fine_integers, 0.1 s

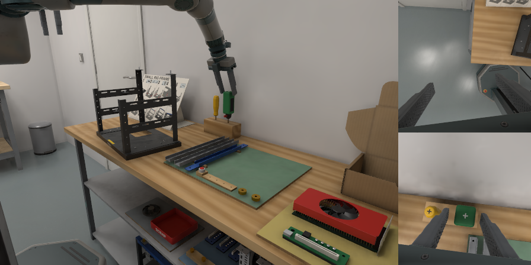R 791 -489 1027, 38 -8 -92, -21 -98 0, 66. L 473 399 1306, 0 0 -100, 0 -100 0, 128. Base. Camera -289 -1052 1219, 79 53 -31, 56 -83 0
79146,-48885,102682,30223,-3221,6088,6566,47322,39899,130620,-31408,-8,38,12800,0,0,0

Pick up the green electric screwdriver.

79815,-49135,100858,30204,-3243,6140,6566,47253,39889,130637,-31414,-6,26,12800,1,3,1
